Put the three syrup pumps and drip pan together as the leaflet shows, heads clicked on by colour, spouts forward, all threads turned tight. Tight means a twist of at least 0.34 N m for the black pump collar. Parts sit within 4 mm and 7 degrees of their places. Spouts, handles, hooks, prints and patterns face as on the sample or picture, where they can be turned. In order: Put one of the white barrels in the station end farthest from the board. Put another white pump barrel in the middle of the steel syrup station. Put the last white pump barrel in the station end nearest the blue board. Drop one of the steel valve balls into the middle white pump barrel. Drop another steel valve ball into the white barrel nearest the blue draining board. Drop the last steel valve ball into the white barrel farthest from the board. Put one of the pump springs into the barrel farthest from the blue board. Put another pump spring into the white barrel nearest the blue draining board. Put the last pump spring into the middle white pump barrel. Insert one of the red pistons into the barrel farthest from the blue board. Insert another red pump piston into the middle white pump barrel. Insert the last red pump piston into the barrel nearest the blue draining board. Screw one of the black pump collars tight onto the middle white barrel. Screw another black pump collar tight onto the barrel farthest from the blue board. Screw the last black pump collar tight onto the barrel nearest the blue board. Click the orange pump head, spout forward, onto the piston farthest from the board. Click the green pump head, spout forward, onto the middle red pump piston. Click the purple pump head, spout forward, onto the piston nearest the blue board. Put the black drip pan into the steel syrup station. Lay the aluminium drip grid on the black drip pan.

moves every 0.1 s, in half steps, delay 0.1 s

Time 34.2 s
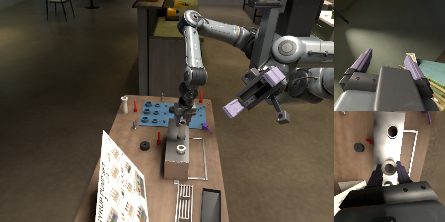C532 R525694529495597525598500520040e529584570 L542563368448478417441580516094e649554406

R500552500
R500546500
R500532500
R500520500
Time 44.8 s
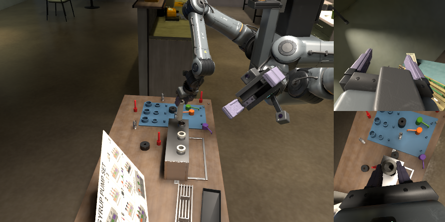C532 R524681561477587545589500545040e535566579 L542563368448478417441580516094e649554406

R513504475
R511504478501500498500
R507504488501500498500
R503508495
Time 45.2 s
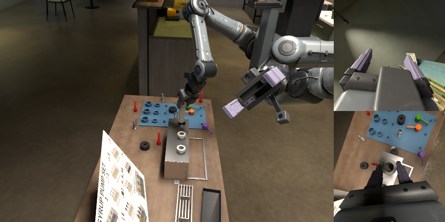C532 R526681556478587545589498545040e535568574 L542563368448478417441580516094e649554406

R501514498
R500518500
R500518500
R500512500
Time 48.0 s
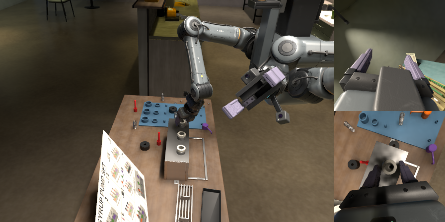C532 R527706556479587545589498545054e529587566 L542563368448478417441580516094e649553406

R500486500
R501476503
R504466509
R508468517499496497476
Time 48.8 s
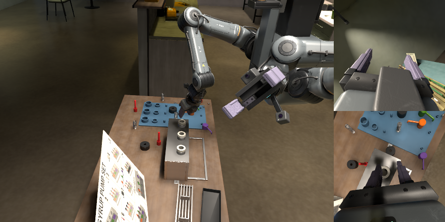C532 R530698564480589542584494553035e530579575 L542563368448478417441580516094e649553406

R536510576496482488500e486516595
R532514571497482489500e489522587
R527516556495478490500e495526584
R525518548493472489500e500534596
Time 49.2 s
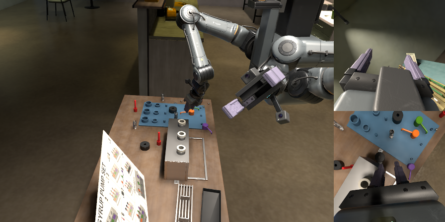C532 R537700580482591537575489565030e528580593 L542563368448478417441580516094e649553406

R524520552493470489500e509542608
R526524561493470489500e521548626
R531530568492468490500e542562650
R536534576492468490500e568566661
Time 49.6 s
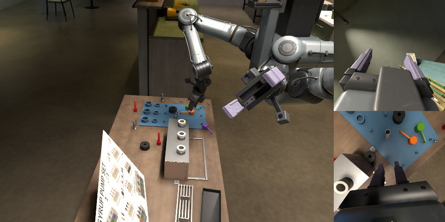C532 R544706594483595526554487583030e532592627 L542563368448478417441580516094e649553406

R539538582493468489500e597550660
R536536579493470489500e622542652
R534530570494472491500e645544635 Le499504497
R533530565494472491500e662546615
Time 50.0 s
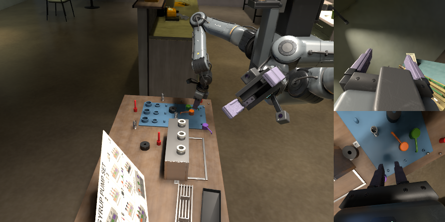C532 R551713611486597517534488593030e558603660 L542563368448478417441580516094e649553406

R532530562494474491500e677552594
R530530563494474491500
R533532569492472490500e670532543
R537534574493468489500e644514522
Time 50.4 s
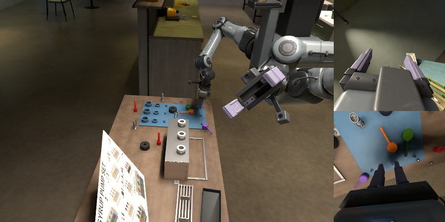C532 R557719623489599510516491598030e587611673 L542563368448478417442580516094e649554406

R539534585493466489500e610488509
R537534581492468490500e572472504
R534532575494470491500e538470500
R528526562495474492500e522480502
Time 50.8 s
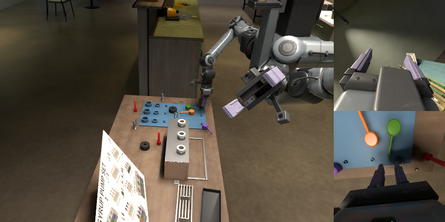C532 R567728643497600503489497599030e612608676 L542563368448478417441580516094e649554406

R519518545496482495500
R514512527498490496500
R508508514499494497500
hold
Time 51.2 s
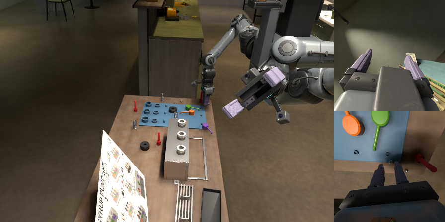C532 R570731649500600500480500598030e614607676 L542563368448478417441580516094e649554406

R500500500
hold
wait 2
R497506501
R494516501
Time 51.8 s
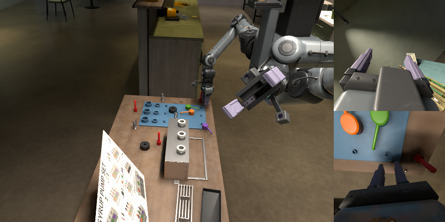C532 R570731650500600500480500598030e614607676 L542563368448478417441580516094e649554406

R493526503e462502500
R493532503e454500502
R497530501e461502502
R500520500e477504500
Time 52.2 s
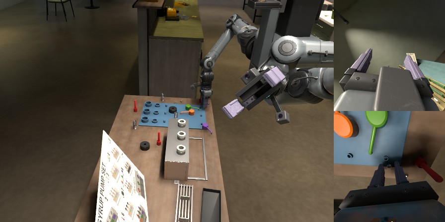C532 R569738650500600500480500598030e605607676 L542563368448478417441580516094e649554406

R500510500
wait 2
R501500498500500500479
hold
R500500500
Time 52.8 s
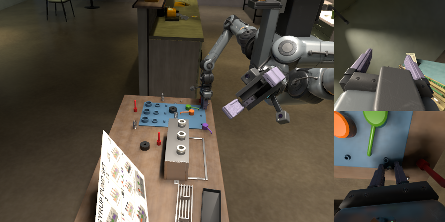C532 R569739650500600500480500598030e604608676 L542563368448478417441580516094e649554406

hold
hold
hold
hold
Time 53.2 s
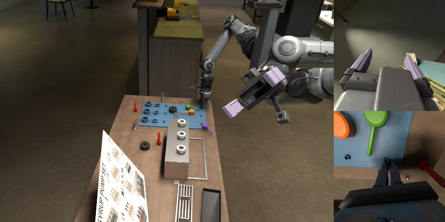C532 R569739650500600500480500598012e604608676 L542563368448478417441580516094e649554406

hold
R500490500
R499480497
R497466489
R490454475
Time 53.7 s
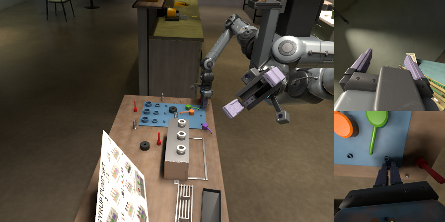C532 R569736650500600501480499598012e605607676 L542563368448478417441580516094e649554406

R482456454
R475464430
R470466416
R468466410
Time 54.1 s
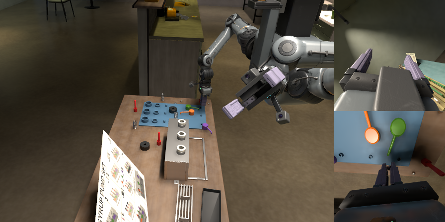C532 R563726635500600500480499598012e603607676 L542563368448478417441580516094e649554406

R467466409
R467466409
R467466409
R467466409
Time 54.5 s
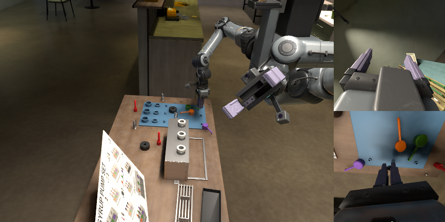C532 R556718615500600500479499598012e585613673 L542563368448478417441580516094e649554406

R467466409e394516459
R465464408e389506448
R465464408
R468466407
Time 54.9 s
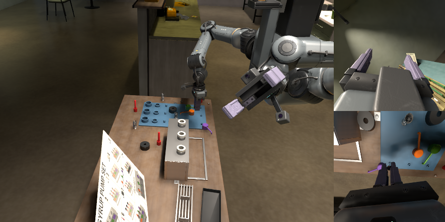C532 R549711597500600500479500598012e567615665 L542563368448478417441580516094e649554406

R468468407498500499500e401478421
R468468407e404454408
R465468408e411442401
R466472406500500500500e427454401
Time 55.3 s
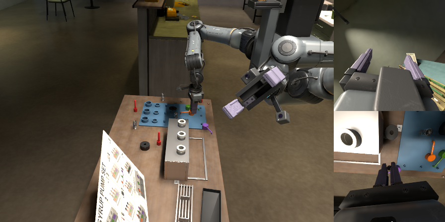C532 R542704577500600500479500598012e545610647 L542563368448478417441580516094e649554406

R467478405e439464397
R467484405e450468401
R465488404e460476405
R464492405
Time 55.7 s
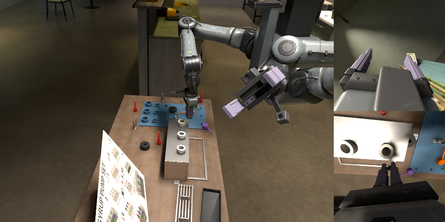C532 R534699553500600500479500598012e528600619 L542563368448478417441580516094e649554406

R466498406
R468504410
R473510425
R481514444
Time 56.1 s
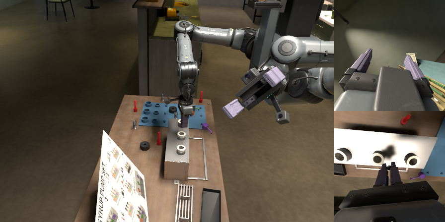C532 R527699535500600500479500598012e525601604 L542563368448478417441580516094e649554406

R488512467
R493510484
hold
R500502500
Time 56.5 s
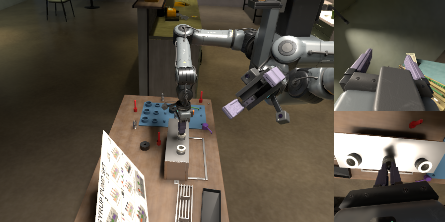C532 R525702529500600500479500598012e524603596 L542563368448478417441580516094e649554406

hold
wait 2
R500504500
R501508498
R501510498
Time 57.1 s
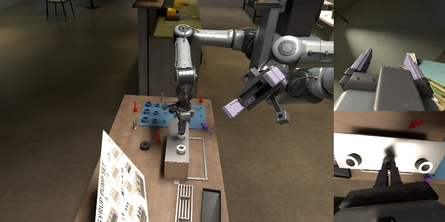C532 R525702529500600500479500598012e523603596 L542563368448478417441580516094e649554406

R501510498
hold
hold
hold
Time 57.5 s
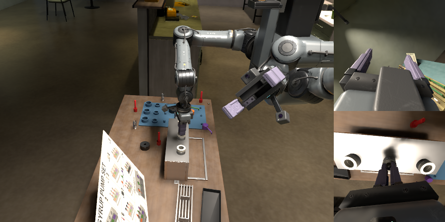C532 R525704529500600500479500598012e523605595 L542563368448478417441580516094e649554406

R500500500500500500511
hold
hold
hold
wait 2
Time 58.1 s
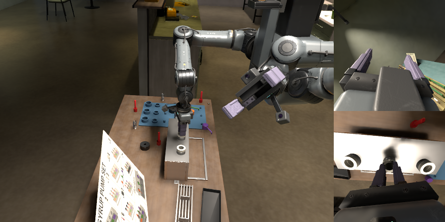C532 R525704529500600500479500598023e523605595 L542563368448478417441580516094e649554406

R499494502
R500486504
R501482522500500500507
R503482544e505482541
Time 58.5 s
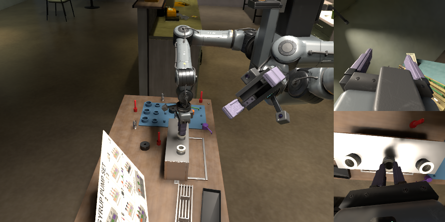C532 R525702529500600500479500598023e524603598 L542563368448478417441580516094e649554406

R504486570e509480569
R504492589e516486585
R506498602
R507500607
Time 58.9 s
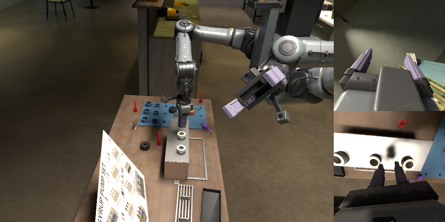C532 R526699546500600500479500598030e527600616 L542563368448478417441580516094e649553406

R507502607
R505506606
R506510605
R508514606e561502589
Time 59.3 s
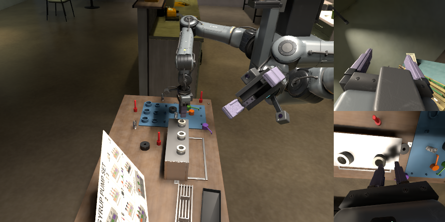C532 R527700567500600500479500598030e534600633 L542563368448478417441580516094e649553406

R506520605
R505524604
R506528602
R506532602
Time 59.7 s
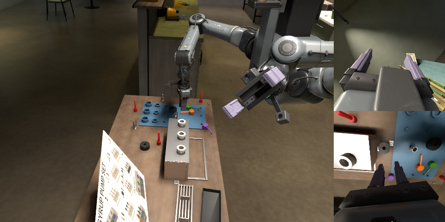C532 R528704590500600500479500598030e549602652 L542563368448478417442580516094e649553406

R506534602
R506534602
R506532602
R506532602
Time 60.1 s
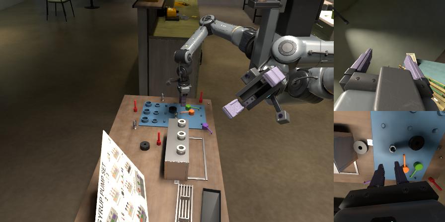C532 R530712615500600500479500598030e571608667 L542563368448478417442580516094e649553406

R505532599
R507532600
R506532602
R504534601
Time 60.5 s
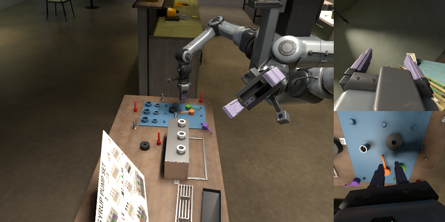C532 R531719635500600500479500598030e581610672 L542563368448478417441580516094e649553406

R505536599
R504538596
R503536586
R504532570
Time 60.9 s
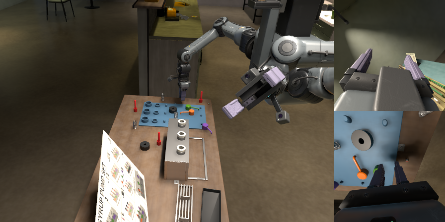C532 R532728660500600500479500598030e587611673 L542563368448478417441580516094e649553406

R503526549
R502518532
R500510516
hold
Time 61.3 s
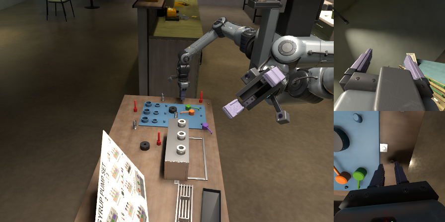C532 R533732669500600500479500598030e586611673 L542563368448478417441580516094e649553406

R500500500
hold
hold
hold
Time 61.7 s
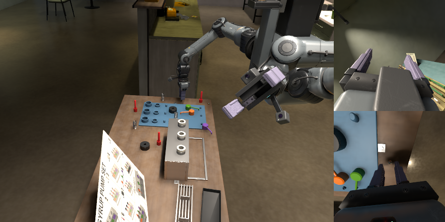C532 R532733670500600500479500598030e586612673 L542563368448478417441580516094e649553406

hold
R499506502
R496516502
R496526502
R498532503
R499530502e484514492
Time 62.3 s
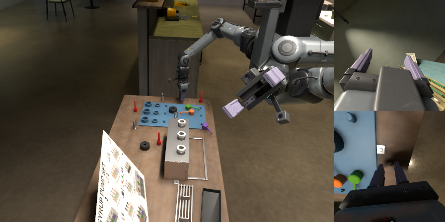C532 R532736670500600500479500598030e583612672 L542563368448478417441580516094e649553406

R500522500e493514496
hold
R500502500
hold
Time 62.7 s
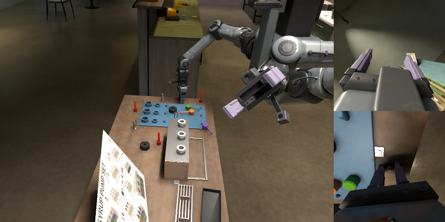C532 R532741670500600500479500598030e581615671 L542563368448478417441580516094e649554406

R502500501500500500479
hold
hold
hold
hold
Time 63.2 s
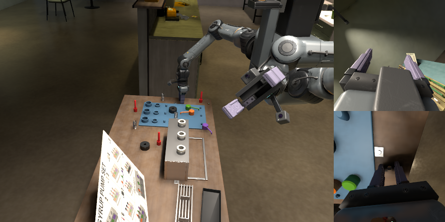C532 R532741670500600500479500598029e581615671 L542563368448478417441580516094e649554406

hold
hold
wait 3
R500490500
R499478497
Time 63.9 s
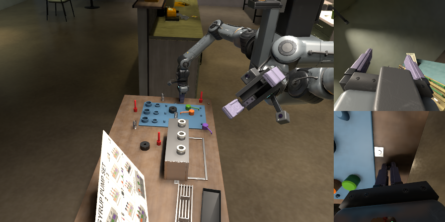C532 R532741670500600500479500598012e581615671 L542563368448478417441580516094e649554406

R498462485
R498452466
R497456440
R495462417
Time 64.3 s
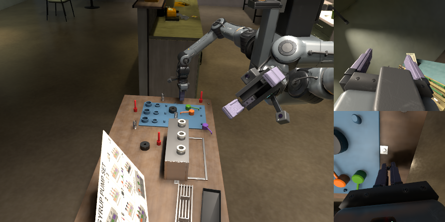C532 R532732665499600500479500598012e586612673 L542563368448478417441580516094e649554406

R494466403
R494464395
R495464396
R495464396
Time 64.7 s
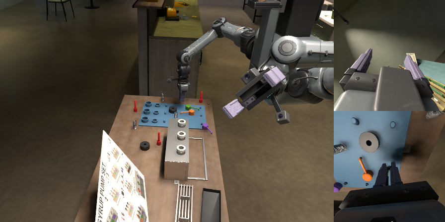C532 R531725646499600500479500598012e584612673 L542563368448478417441580516094e649554406

R495466396e451498484
R495466396
R493464397
R495464396
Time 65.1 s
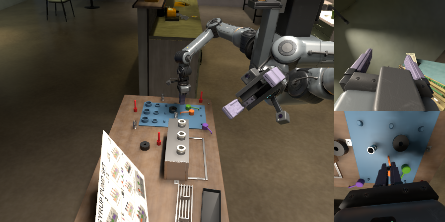C532 R530716621500600500479500598012e571611667 L542563368448478417441580516094e649554406

R494464398
R494464398e423492450
R495466396e419488441
R495466396
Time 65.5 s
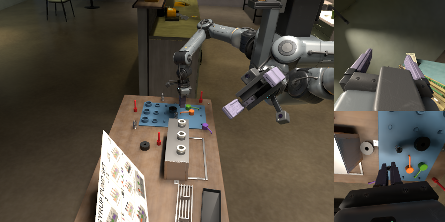C532 R529709601500600500479500598012e559611660 L542563368448478417441580516094e649554406

R494466395e423484427
R494466395e421460414 Le499496502
R494472395e427456404
R495480401e440470407
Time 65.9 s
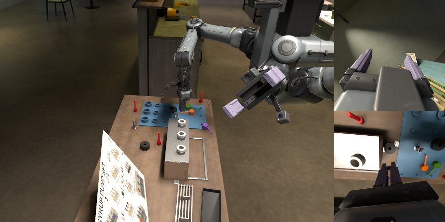C532 R527701574500600500479500598012e538603638 L542563368448478417441580516094e649554407

R497494416
R497508432
R499516460
R500514481
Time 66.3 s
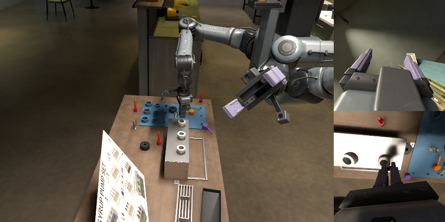C532 R527700559500600500479500598012e531603626 L542563368448478417441580516094e649553407

R499508494
hold
R500500500
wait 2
R500504500
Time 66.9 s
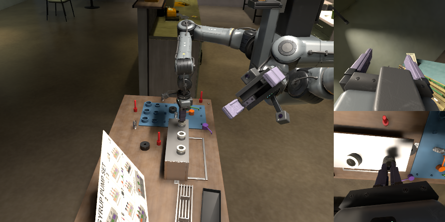C532 R527702556500600500479500598012e530604623 L542563368448478417441580516094e649553407

R500508500
R500510500
R500510500
hold
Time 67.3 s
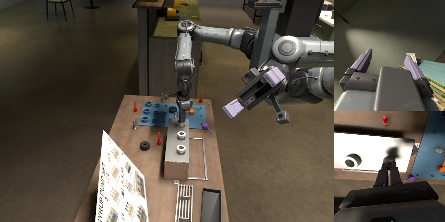C532 R527704556500600500479500598012e529605623 L542563368448478417441580516094e649553407

hold
hold
R500500500500500500511
hold
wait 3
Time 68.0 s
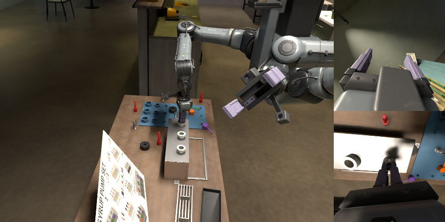C532 R527704556500600500479500598012e529606623 L542563368448478417441580516094e649553407

hold
R499494502
R501486503
R506480513500500500507
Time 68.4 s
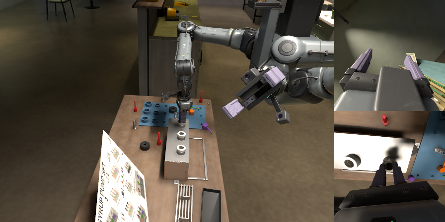C532 R527703556500600500479500598023e530605623 L542563368448478417441580516094e649553407

R514482530
R525488551
R534496570
R542504584
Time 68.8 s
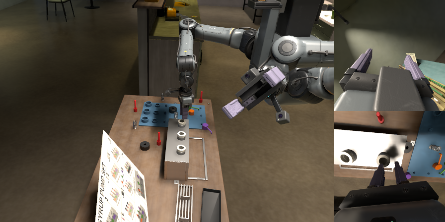C532 R530700562500600500479500598030e533603630 L542563368448478417441580516094e649553407

R545512591e560504586
R547518592e568506584
R545522591
R545526591
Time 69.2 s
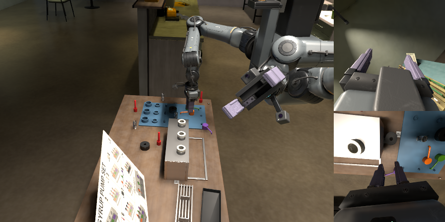C532 R539702582500600500479500598030e546604649 L542563368448478417442580516094e649553407

R547528592
R545528591
R543528590
R545528591
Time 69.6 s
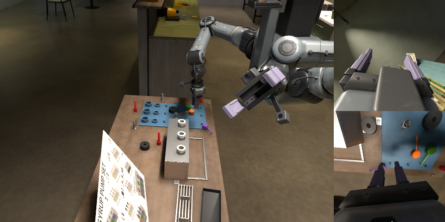C532 R549708602500600500479500598030e568609666 L542563368448478417442580516094e649553407

R545528591
R545528591
R545528591
R545526591
